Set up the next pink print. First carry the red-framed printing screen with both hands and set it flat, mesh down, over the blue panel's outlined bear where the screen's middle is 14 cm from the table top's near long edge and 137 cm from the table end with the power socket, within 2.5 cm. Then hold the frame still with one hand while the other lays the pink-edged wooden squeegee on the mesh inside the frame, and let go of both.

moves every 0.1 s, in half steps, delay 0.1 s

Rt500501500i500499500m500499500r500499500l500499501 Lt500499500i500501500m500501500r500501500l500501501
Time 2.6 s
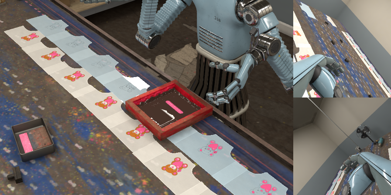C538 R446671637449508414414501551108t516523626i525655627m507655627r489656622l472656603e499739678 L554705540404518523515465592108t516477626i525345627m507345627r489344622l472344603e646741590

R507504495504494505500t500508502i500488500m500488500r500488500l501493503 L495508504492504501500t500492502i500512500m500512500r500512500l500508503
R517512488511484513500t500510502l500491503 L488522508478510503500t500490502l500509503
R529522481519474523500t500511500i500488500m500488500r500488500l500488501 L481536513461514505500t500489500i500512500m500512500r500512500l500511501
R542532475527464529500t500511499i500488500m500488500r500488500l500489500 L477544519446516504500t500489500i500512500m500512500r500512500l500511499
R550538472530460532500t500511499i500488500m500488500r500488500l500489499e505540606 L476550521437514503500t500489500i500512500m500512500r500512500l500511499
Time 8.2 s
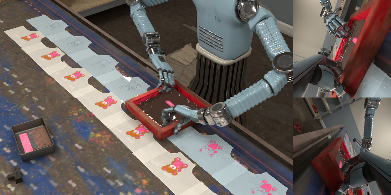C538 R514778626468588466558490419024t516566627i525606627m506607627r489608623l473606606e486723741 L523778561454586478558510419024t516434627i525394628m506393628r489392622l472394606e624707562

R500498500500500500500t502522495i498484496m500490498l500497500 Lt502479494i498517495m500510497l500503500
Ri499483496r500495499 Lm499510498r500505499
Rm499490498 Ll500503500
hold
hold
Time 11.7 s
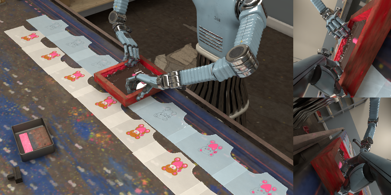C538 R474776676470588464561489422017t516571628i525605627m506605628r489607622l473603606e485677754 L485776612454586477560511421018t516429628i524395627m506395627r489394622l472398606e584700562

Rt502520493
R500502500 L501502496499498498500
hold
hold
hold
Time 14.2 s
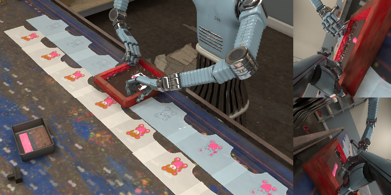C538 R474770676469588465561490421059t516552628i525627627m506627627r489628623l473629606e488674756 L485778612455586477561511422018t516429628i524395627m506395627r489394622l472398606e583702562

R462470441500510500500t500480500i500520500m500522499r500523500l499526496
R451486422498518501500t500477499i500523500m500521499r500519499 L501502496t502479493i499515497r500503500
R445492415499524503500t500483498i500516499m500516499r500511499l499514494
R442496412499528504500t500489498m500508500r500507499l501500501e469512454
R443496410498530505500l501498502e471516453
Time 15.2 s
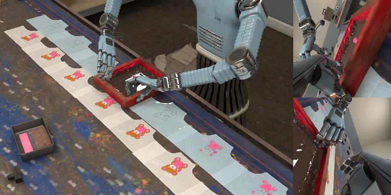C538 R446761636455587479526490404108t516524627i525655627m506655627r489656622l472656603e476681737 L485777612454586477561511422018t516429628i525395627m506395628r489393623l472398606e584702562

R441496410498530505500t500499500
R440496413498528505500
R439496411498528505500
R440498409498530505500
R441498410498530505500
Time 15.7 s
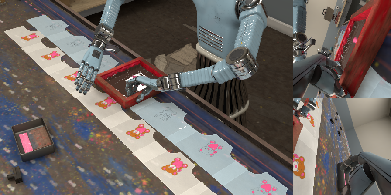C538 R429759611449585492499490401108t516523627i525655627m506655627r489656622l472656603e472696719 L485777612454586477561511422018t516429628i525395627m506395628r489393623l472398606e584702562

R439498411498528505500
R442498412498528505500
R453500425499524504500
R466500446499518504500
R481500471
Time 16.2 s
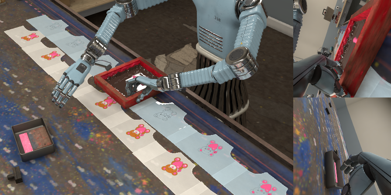C538 R413759588446584505473489404108t516523627i525655627m506655627r489656622l472656603e476705689 L485777612455586477561511422018t516429628i525395628m506395628r489393623l472398606e584702562

hold
R497502499
hold
hold
hold
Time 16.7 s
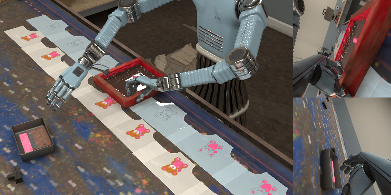C538 R410758585445583507470488405108t516523627i525655627m506655627r489656622l472656603e478706682 L485777612454586477561511422018t516429628i525395628m506395628r489393623l472398606e584702562

R501500502t500499500i500502500m500501500
Rt500495499i500506497m500504498r500502499l500501499
Rt500490496i500511494m500509495r500506496l500504497
Rt500487493i500512492m500512492r500511493l500507493
Ri500509494m500511493r500512492l500507492
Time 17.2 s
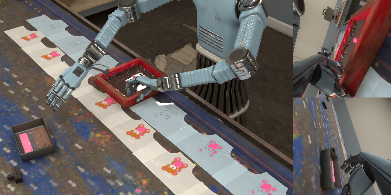C538 R410759585445583507470488406108t516521626i525661624m506659625r489658621l472656603e478706683 L485777612454586477561511422018t516429628i525395628m506395628r489393623l472398606e584702562

Rr500509494l499508491
Rt500497498m500503498
R500500500500502500500l499505494
hold
Lt502478492m500508498r500503500
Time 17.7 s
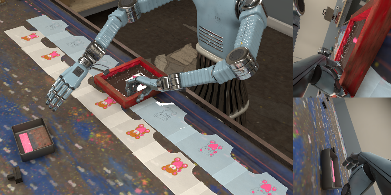C538 R410759585445583507469488406108t516510620i525670618m507670618r488671613l472665594e478706683 L485777612454586477561511422018t516429628i525395628m506395628r489393623l472398606e584702562

R502498499e494496502 L501502497e495492498
Re493498505 Le492492496
Re491504505 Le492492496
Re491506505 L501500497e492490494
R500498500e488508508 Le491490493
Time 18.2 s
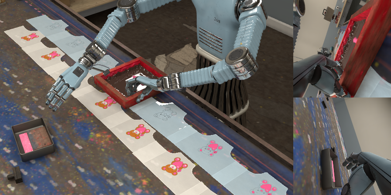C538 R410759585445583507469488406108t516510620i525670618m507670618r488671613l472665594e477707683 L485777612454586477561511422018t516429628i525395628m507395628r489393623l472398606e583702562

Re486510509 Le491490493
R500498500e486514509 Le489488493
Re486514509 Le489488493
R502498499e484516510 L501500497497500499500e489490493
Re482516510 Le489490493
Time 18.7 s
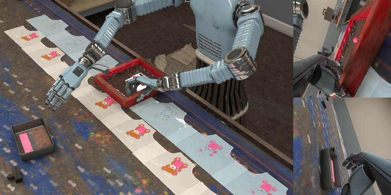C538 R410758585445583507469488406108t516510620i525670618m507670618r488671613l472665594e474710686 L485777612454586477561511422018t516429628i525395628m507395628r489393623l472398606e581700560

Re482518510 Le489490493
Re484518510 Le490490495
R500496500e484518508 Le490490497
Re484518508 Le492490496
Re484520508 Le493492498
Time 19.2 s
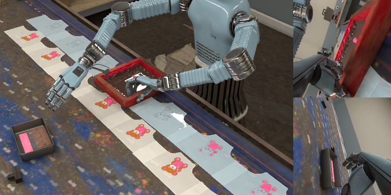C538 R410758585445583507469487406108t516510620i525670618m507670618r488671613l472665594e469715689 L485777612454586476561511421018t516429628i525395628m507395628r489393623l472398606e580700558

Re486520507 Le493492498
Re485520505 Le496492499
Re485520505 Le496494499
Re485522505 Le496494501
Re484522503 Le498494501
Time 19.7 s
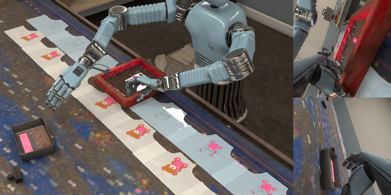C538 R410758585445583507469488406108t516510620i525670618m507670618r488671613l472665594e465721690 L485777612454586477561511421018t516429628i525395628m507395628r489393623l472398606e579700556

Re486524503 Le499496503
R502500499e488522502 Le499496503
R500500500e488518502 L501502497e499496504
Re490516501 Le499498504
Re492516501 Le499498504
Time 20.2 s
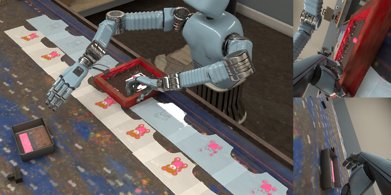C538 R410758585445583507469487406108t516510620i525670618m507670618r488671613l472665594e461727691 L486777611454586476561511422018t516429628i525395628m507395628r489393623l472398606e579700556

Re494514500 Le498498505
R502502499e494514500 Le498498505
Re495510498
R500502500 L500504500
Re498504501 Le497498503
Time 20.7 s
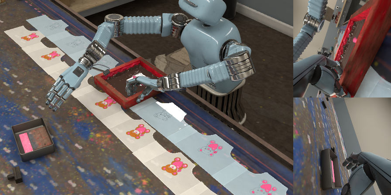C538 R410758585445583507469488406108t516510620i525670618m507670618r488671613l472665594e459731691 L486777611454586476561511422018t516429628i525395628m507395628r489393623l472398606e580701557

hold
hold
hold
hold
hold
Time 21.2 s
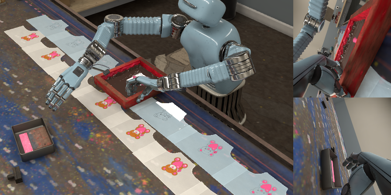C538 R410758585445583507469487406108t516510620i525670618m507670618r488671613l472665594e458731691 L486777611454586476561511422018t516429628i525395628m507395628r489393623l472398606e580701557

R491508486t500508505i500489507m500489507r500489507l500491510
R480514473t500513506i500487508m500488508r500488508l500490510
R472518463t500514505i500487507m500488507r500488508l500491508
R469520460i500496501m500494502r500494504l499500500
R466522457t500502501i500498500m500500499r500496502l499503498
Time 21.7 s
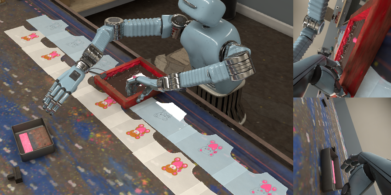C538 R406761580446584508469488406108t516521625i525658626m506659625r489660620l473653606e459733685 L486777611454586476561511422018t516429628i525395628m507395628r489393623l472398606e580701557

R466522457t500494499i500495501m500496501r500496501l499502498
R472524463t500497500r500495500
R477526472t500501499m500497502
R484530484t500503500m500497501
R491532493t500502500
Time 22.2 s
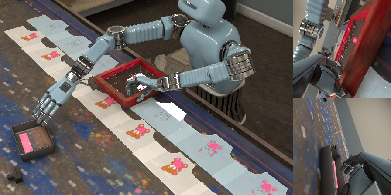C538 R398768569446584508469488406108t516522627i525652627m506654627r489652622l472653605e463737670 L486777611454586476561511422018t516429628i525395628m507395628r489393623l472398606e580701557

R494534496t500503501i500497501m500497501
R498532501t500509502i500492503m500495501
R515518505t500502500i500498501m500499500
R532504512500500500500t500504501i500498501m500499500
R546500516501500497500t500496498i500505498m500502499l501498502e485494537
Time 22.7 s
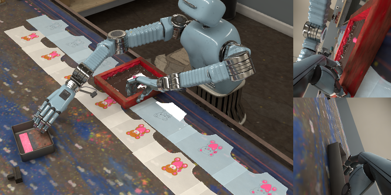C538 R398776569445583507469488406101t517530628i525646629m506649628r489652622l472653605e464741670 L486778611454586476561511422018t516429628i525395628m507395628r489393623l472398606e580701557

R553498518
R553498518501500497500t500497499i500504499l500499501
R552498516501502497500i501503499l500501499
R554500515503502497500
R557500512i501500500
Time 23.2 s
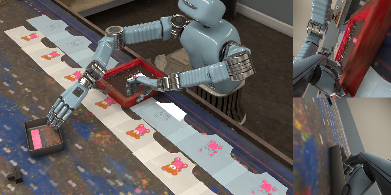C538 R411775573446584508468488406108t516526626i524653627m506651627r489652622l473652606e460741680 L486778611454586476561511422018t516429628i525395628m507395628r489393623l472398606e580701557

R556498510503500497500
R556498508i501498500
R549500508501502497500
R538496506501502497500t500495499i501505499m500507499r500507499l499505496
R518478502t500493499i500508498m500508498r500508498l499506495e501478496
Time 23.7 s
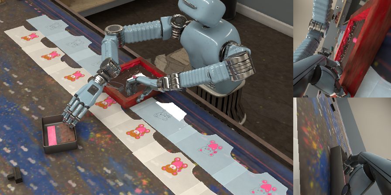C538 R427775576448585510466490407108t516526627i525652627m506651627r489652622l473653605e460741683 L486778611454586476561511422018t516429628i525395628m507395628r489393623l472398606e580701557

R499460496501498497500i500509498
R487456486501492497500i500504499m500503499
R483464474504486499500t500498499i499500500
R485476469504476499500
R488488466503468497500i500498500
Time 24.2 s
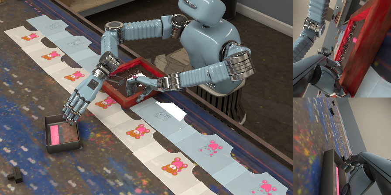C538 R427767573449586509471492405108t516520626i525661625m506659625r489660620l472659600e460735680 L486778611454586476561511422018t516429628i525395628m507395628r489393623l472398606e580701557

R487492464502464495500t500498499
R487492464503462497500
R486492465503464497500
R488492466503466497500t499495499
R490494472501472497500t499494498
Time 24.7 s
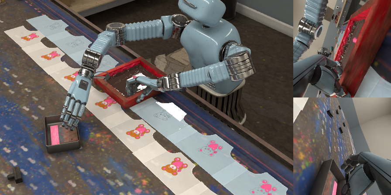C538 R423764563452588496504497400108t517525627i525659625m506659625r489660620l472659600e462733673 L486777611454586476561511422018t516429628i525395628m507395628r489393623l472398606e580701557

R493496479499480498500
R496498489500490500500
hold
hold
hold
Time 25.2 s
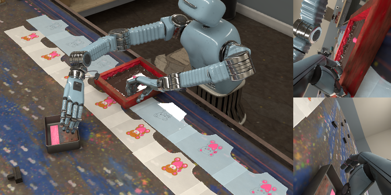C538 R422763558455588489520498402108t516519625i525659625m506659625r489660620l472659600e467734663 L486778611454586476561511422018t516429628i525395628m507395628r489393623l472398606e580701557

R492518501500496500500
R484534502500492500500
R484544502
R489540500t500498498i500502499m500502498r500503499l500502498
R491536499
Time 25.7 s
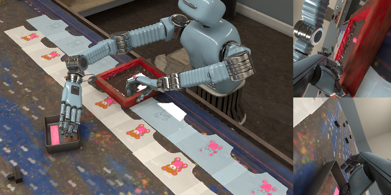C538 R419769558455588487524498403108t516519625i525659625m506659625r489660620l472659600e468737661 L486778611454586476561511422018t516429628i525395628m507395628r489393623l472398606e580701557

R493532498m500502499r500502499
R496530499
R494526502
R496518499
R497512499
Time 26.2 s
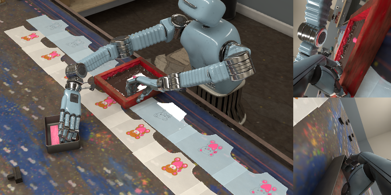C538 R417778558455588487523498403108t516517623i525661624m506662624r489662619l472661598e469742659 L486778611454586476561511422018t516429628i525395628m507395628r489393623l472398606e580701557

R500510500
hold
L500502500
hold
Rt500502502i500495503m500494503r500494503l501495505
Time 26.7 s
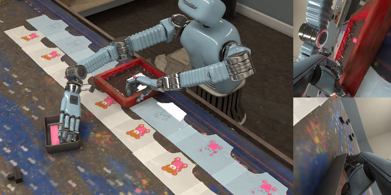C538 R417780558455588487523498403108t516517623i525661624m506661624r489662619l472661598e469743658 L486777611454586476561511422018t516429628i525395628m507395628r489393623l472398606e580701557

Rt500510504i500489504m500488503r500488503l501492508
Rt500509503i500488503m500488502r500488503l501494506 Li498515498m500507499r500503500
Rt500501501i500501500m500501500r500497501l500498502
Rt501503501i499500501m500501500
Rt501507502i499497502m500499501
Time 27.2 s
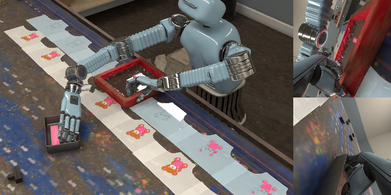C538 R417780557455588487524498403108t516519625i525655626m506655626r489651622l473654605e470743658 L486777611454586476561511422018t516429628i525395628m507395628r489393623l472398606e580701557

R500500500t500507502i499494503m500497501 L499504498
Ri500491503m500493502r500498500l500499501
Rt500508502i500490503m500492502r500495500l500497502
Rr500496500
hold
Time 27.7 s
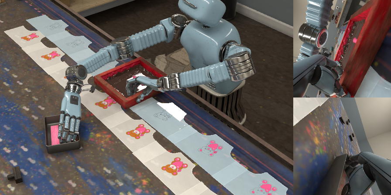C538 R417780557455588487523498403108t516523627i525654627m506655627r489651622l472653606e469743658 L486777611454586477561511421018t516429628i525395628m507395628r489393623l472398606e581701557

R499496503
R498482501
R500462500
R501448497
R501444502 L500504500
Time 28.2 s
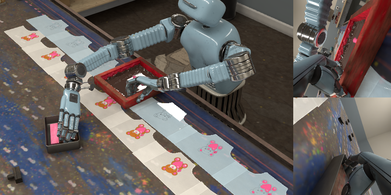C538 R417776558455588487523498403108t516523626i525654627m506654627r489649622l472651607e469741658 L486777611454586477561511421018t516429628i525395628m507395628r489393623l472398606e581701557

R505448509
R511454519
R520466533500498500500e467488562
R529480547500494500500
R540494566500486500500
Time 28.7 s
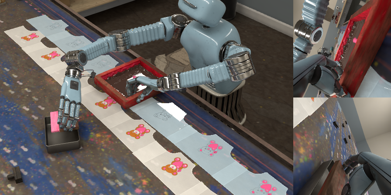C538 R420763563454588487524498403108t516523626i525654627m506654627r489649622l472651606e463735670 L486777611454586477561511421018t516429628i525395628m507395628r489393623l472398606e581702557

R549500580499480498500
R553500585501478497500
R556500586501476497500
R556500586501476497500e493504589
R554500589501478497500e498502585
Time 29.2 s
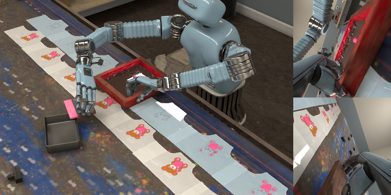C538 R433762582457588479540498408108t516523626i525654627m506654627r489649622l472651606e458739693 L486777611454586477561511421018t516429628i525395628m507395628r489393623l472398606e581702557

R554498587501476497500e504502583
R554502587501476497500e508500582
R554500587501478497500
R554498587502476499500
R554498587502476499500
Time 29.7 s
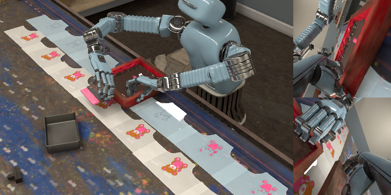C538 R449762606462588471558498419108t516523626i525654627m506654627r489649622l472651607e460739717 L486777611454586477561511421018t516429628i525395628m507395628r489393623l472398606e581702557

R554500587501476497500
R554500587501476497500e531476570
R553500585502478499500
R557502580503478497500
R555508574503478497500t500509502m501502500
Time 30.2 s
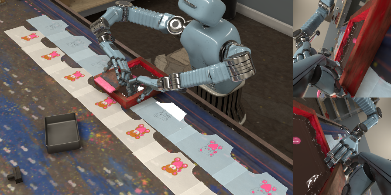C538 R463762629468587463573498432108t516522626i522654627m505649628r489649622l472651606e469733738 L486777612453585477560511421018t516429628i525395628m507395628r490393623l473399606e581702556

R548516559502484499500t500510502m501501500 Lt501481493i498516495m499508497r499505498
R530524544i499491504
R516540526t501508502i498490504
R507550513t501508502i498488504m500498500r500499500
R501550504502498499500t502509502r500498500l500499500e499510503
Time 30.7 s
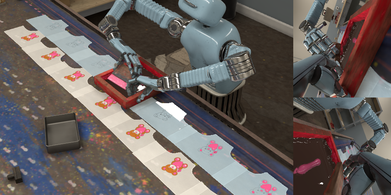C538 R474768644472588461580498439108t516524627i525656627m506650628r489649622l472651606e479724750 L486777611454586476561511421018t516430628i525396628m507396628r489394623l472398606e580701557

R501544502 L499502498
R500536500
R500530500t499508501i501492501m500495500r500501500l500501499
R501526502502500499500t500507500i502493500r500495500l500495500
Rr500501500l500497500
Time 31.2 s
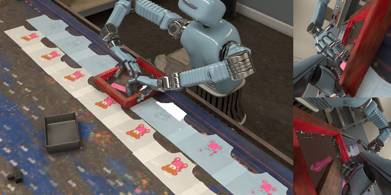C538 R474777644473588460580498440099t515531628i522647629m506647628r489647622l472650606e478727750 L486778611454586476561511422018t516430628i525396628m506396628r489395623l472398606e580701557

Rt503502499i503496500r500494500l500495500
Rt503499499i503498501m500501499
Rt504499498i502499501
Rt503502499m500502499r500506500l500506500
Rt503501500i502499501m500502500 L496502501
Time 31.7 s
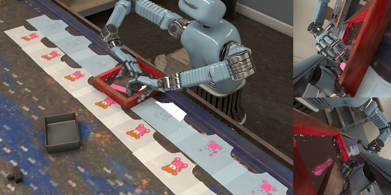C538 R475777644473588460580497440097t514532626i522647626m506644627r489641622l473644607e478727750 L486778611455586476562511422018t517430628i525396628m506396628r489395623l472398606e580701557

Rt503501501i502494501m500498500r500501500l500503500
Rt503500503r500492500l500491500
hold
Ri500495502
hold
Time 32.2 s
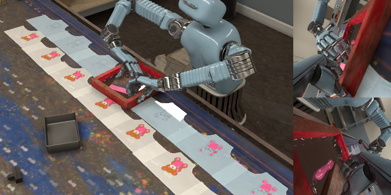C538 R475778644472588461580499440099t511530627i525648626m506644627r489640622l473642607e478726750 L486777610455586476562511422018t517430628i525396628m506396628r489396623l472398606e580701557

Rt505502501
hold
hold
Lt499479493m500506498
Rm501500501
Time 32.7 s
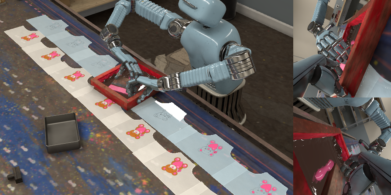C538 R474778644472588461580499440099t511530628i525648626m506643627r489639623l472641606e478727750 L486777610455586475562510422018t517430628i525395628m506396628r489396623l472398606e580700557

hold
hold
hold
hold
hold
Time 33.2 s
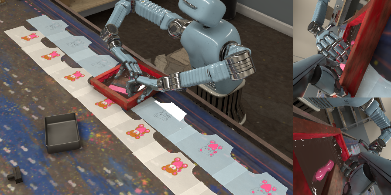C538 R474778644472588461580499440099t511530628i525648626m506643627r489639623l472641606e478727750 L486777610455586475562510422018t517430628i525396628m507396628r489396623l472398606e580700557

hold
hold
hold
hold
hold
